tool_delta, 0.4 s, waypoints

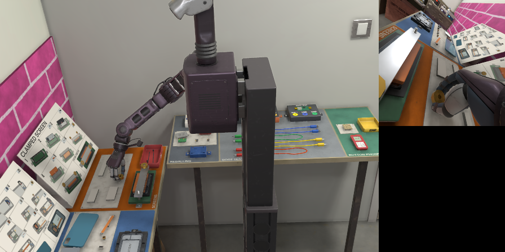R -384 1058 1391, -1 100 -1, -47 -1 -88, 22, tips 13 21 105, 20 56 105, 6 55 105, -8 34 51, -18 33 47. Base. Camera 1072, -4 51 86, 100 8 0

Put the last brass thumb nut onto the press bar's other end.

R500500496500500500485t501515496i499493498m500492497r500501497l500501498 B500500500
